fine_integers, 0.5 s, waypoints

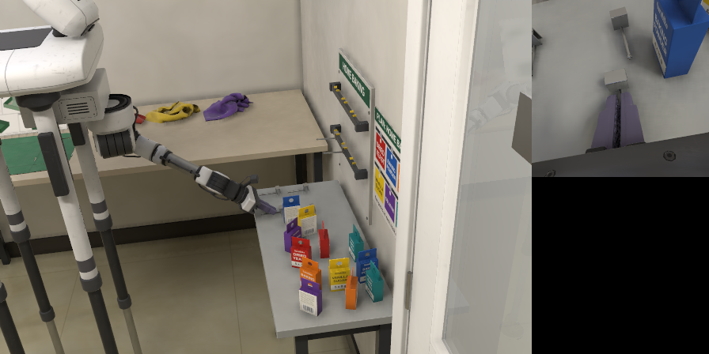R 690 175 16, 79 1 -62, 2 -100 0, 4. Base. Camera 506 -1520 1093, 9 87 -48, 99 -14 -7
69004,17536,1588,-28195,-272,-13738,366,0,0,0

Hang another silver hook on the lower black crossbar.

71719,15452,10561,-28490,-150,-13187,0,4,3,0
